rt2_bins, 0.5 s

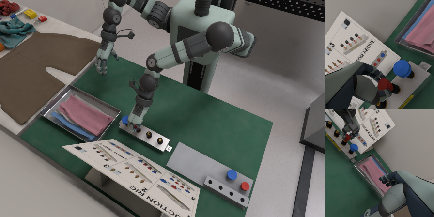R 430 -247 176, -1 0 -100, 100 1 -1, 81, tips 12 -11 103, 18 88 105, 4 90 105, -11 90 102. L 579 -16 85, 3 1 -100, -100 -2 -3, 23, tips 13 -21 104, 20 -56 105, 5 -56 105, -9 -36 47. Base. Camera 832 267 802, -45 -27 -85, -51 86 -1

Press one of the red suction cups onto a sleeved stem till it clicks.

0 128 128 128 128 128 128 0 128 128 128 128 128 128 128 128 128 128 128 128 128 128 123 128 128 128 232 128 128 128 128 128 128 128 128 128 128 128 128 128 128 128
